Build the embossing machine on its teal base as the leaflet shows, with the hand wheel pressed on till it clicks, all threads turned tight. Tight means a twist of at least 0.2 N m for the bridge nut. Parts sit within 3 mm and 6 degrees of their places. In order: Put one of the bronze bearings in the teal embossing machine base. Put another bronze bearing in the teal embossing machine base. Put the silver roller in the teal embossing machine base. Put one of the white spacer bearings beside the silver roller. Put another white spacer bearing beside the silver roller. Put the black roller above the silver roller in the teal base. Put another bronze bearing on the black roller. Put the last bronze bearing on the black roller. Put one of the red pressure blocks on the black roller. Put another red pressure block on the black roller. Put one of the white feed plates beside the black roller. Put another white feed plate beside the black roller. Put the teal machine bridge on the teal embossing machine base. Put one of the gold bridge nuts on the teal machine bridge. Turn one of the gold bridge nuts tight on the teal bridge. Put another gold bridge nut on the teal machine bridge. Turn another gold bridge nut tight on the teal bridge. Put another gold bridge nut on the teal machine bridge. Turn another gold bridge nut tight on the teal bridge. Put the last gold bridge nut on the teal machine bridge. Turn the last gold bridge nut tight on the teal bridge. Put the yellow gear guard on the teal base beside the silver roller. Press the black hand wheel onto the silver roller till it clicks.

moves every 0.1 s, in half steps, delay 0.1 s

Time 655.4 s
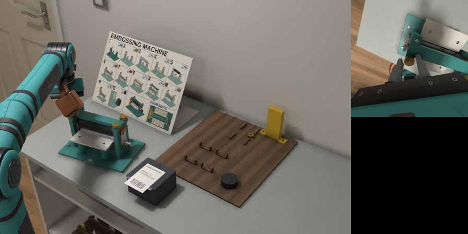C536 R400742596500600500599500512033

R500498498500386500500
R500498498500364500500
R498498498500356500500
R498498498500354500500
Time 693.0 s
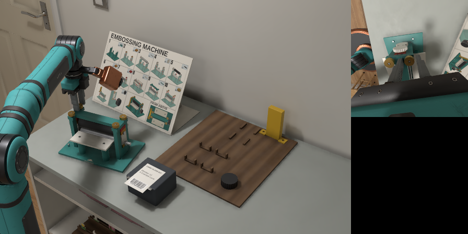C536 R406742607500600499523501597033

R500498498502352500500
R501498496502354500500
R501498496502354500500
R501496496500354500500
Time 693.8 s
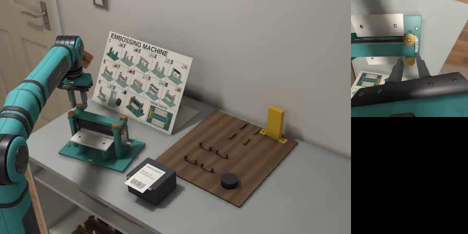C536 R406742607501600499400501502033

R500498498500354502500
R500498498500354502500
R500498498500354502500
R500496498500354502500
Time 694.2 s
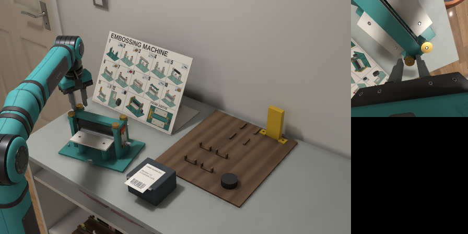C536 R406742607501600500424500435033

R500496498500354502500
R500498498500356500500
R498498498500358500500
R498498498500360500500
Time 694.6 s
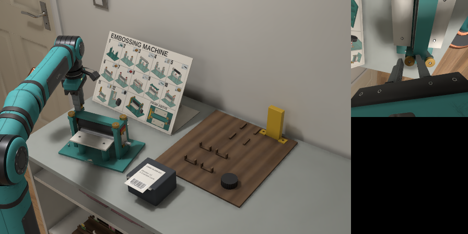C536 R406742607501600501507501400033

R498498498498360500500
R500498498498360500500
R500498500498366500500
R500498500500404500500
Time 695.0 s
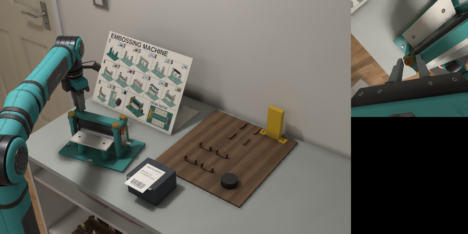C536 R406742607500600501576500435033

R500498498500446500500
hold
hold
hold
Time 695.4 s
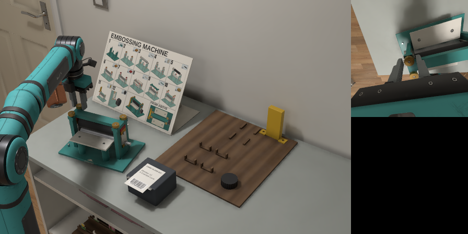C536 R406742607500600501589500455033

hold
R498498498500502500468
hold
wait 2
R500498498500524500500
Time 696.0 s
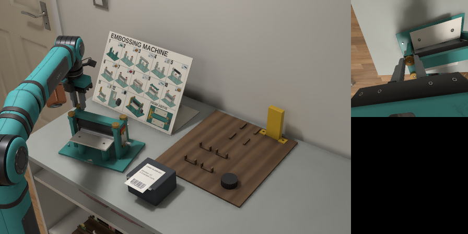C536 R406742607500600501589500454023

R500498498500566500500
R500498498500606500500
R500498498500628500500
R500498498500638500500
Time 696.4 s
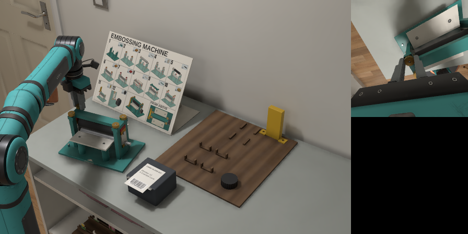C536 R406742607500600500565500424023

R500498498500642500500
R500498498500644500500
R500498498500646500500
R500498498500646500500
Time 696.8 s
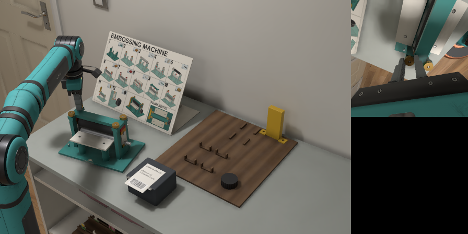C536 R406742607500600500501500400023

R500498498500648500500
R500498498500646498500
R500498498500648498500
R500496498500646498500
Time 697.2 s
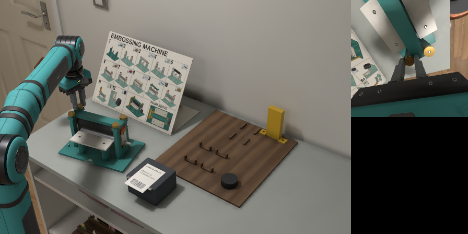C536 R406742607500600499420500440023

R500496498502648498500
R500498498500646498500
R500496498500646498500
R500496498500646498500
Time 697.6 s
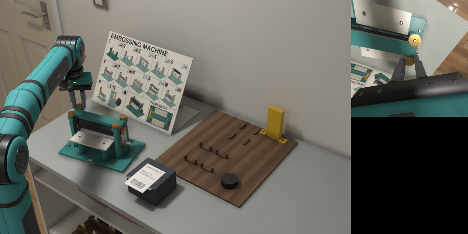C536 R406742607499600499400500509023

R500496498500648498500
R500496498500648498500
R500496498500648498500
R500496498498646498500
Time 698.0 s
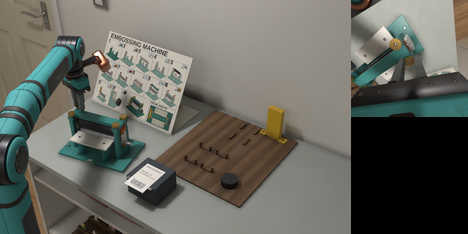C536 R406742607499600500449499586023

R500496498498646498500
R500496498498648498500
R500496498498648500500
R500496498500648500500
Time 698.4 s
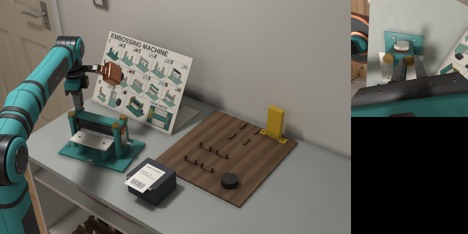C536 R406742607500600500529500596024

R500498498500648500500
R500498498500648500500
R500498498500642500500
R500498498500604502500
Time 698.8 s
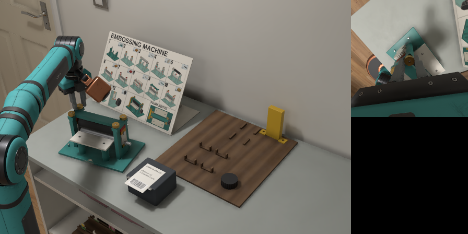C536 R406742607500600501590499543025

hold
hold
hold
hold
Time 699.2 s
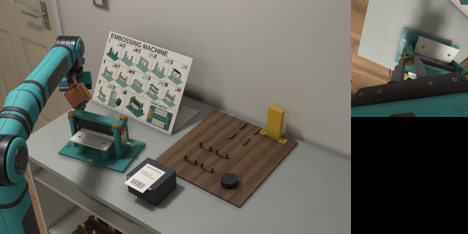C536 R406742607500600500599500510024

R500498498500502500500
hold
hold
R500498498500502500540
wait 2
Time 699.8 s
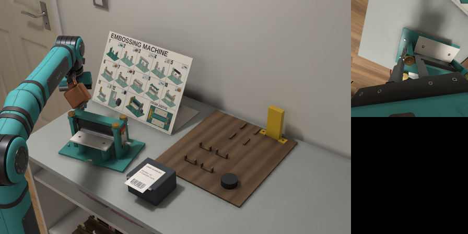C536 R406742607500600500600500509041

hold
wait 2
R502492498
R505482497
R523472497502502500500
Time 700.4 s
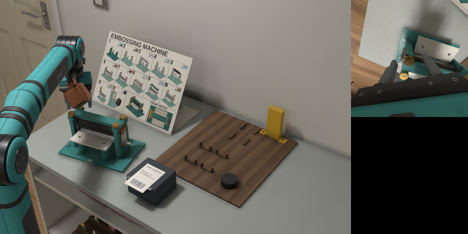C536 R406741607500600500600500509064

R550466497504506501500
R585466496508512500500
R614468495508516500500
R632474495510518500500
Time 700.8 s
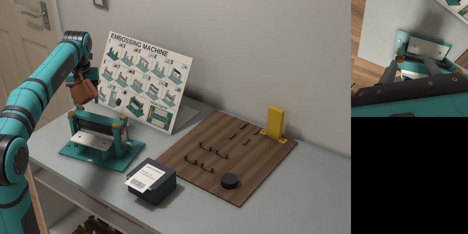C536 R417736607499600503600501504064

R643480495510518500500
R646484496511520498500
R647486494511520498500
R647488494509520496500
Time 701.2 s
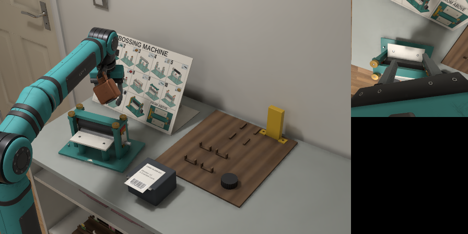C536 R440733606499600509600501493064

R647490494509520496500
R647492494509520496500
R647492494509520496500
R647494494511520496500
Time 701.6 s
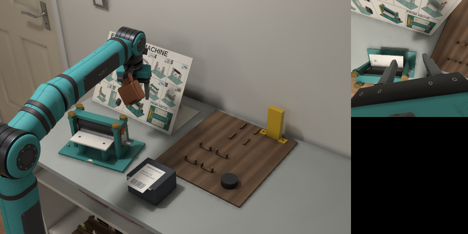C536 R464732605502599514598501482064

R649496494511520496500
R649496494509520496500
R649498494509520496500
R647498494510520494500
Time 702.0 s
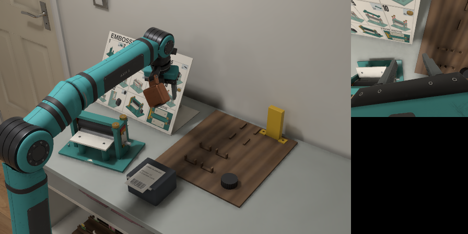C536 R488732605505598519596501472064

R647500494510520494500
R647500494510520494500
R646500496510520494500
R646502496510520494500
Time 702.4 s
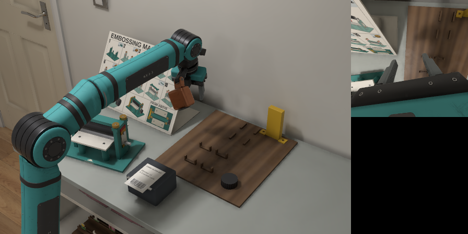C536 R513732604509597523592501461064

R646504496510520494500
R647506494510520494500
R647506494510520494500
R647508494510520494500
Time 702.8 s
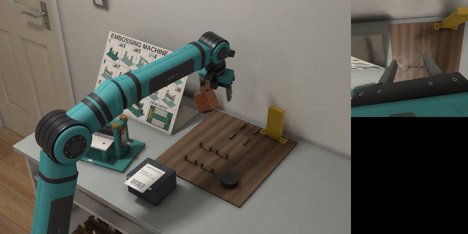C536 R537733604514595527587501452064

R645508493508520493500
R644512495508520493500
R645516493508520492500
R637520493508520492500
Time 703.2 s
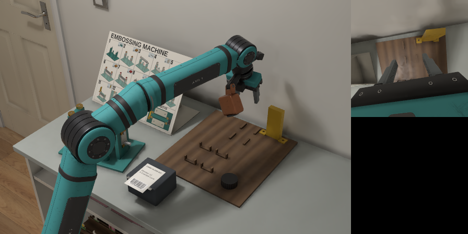C536 R558735603519594529582501443064

R626524493508518493500
R599526495508516493500
R568528497505512495500
R535520498
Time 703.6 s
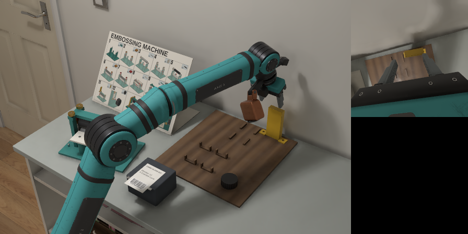C536 R579740602526592531576501435064

R515510497
hold
hold
hold
